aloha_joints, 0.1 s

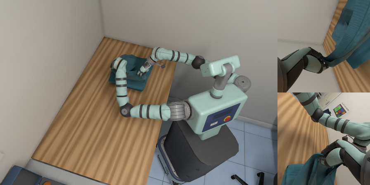R joints 109 -4 -50 49 111 -77 -14, 454 299 1018, 14 14 -98, -25 96 10, 1, tips 13 34 103, 17 48 105, 4 48 104. L joints 45 63 8 96 83 -102 6, 593 470 1017, 25 43 -86, -89 45 -3, 0, tips 13 -38 103, 19 -48 105, 4 -42 103. Torso joints 178. Base. Camera -295 686 2061, 50 -25 -83, -38 -92 5
[0.793, 1.098, 0.132, 1.670, 1.441, -1.787, 0.111, 0.00, 0.013, -0.038, 0.103, 0.019, -0.048, 0.105, 0.004, -0.042, 0.103, 1.895, -0.078, -0.869, 0.860, 1.940, -1.335, -0.253, 0.01, 0.013, 0.034, 0.103, 0.017, 0.048, 0.105, 0.004, 0.048, 0.104, 0.178, 0.000, 0.000, 0.000]

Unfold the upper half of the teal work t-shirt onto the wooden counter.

[0.805, 1.093, 0.120, 1.664, 1.434, -1.789, 0.113, 0.00, 0.015, -0.052, 0.096, 0.017, -0.035, 0.100, 0.003, -0.041, 0.102, 1.890, -0.073, -0.866, 0.860, 1.943, -1.338, -0.259, 0.00, 0.014, 0.039, 0.101, 0.017, 0.043, 0.103, 0.004, 0.047, 0.104, 0.178, -0.038, 0.031, 0.000]
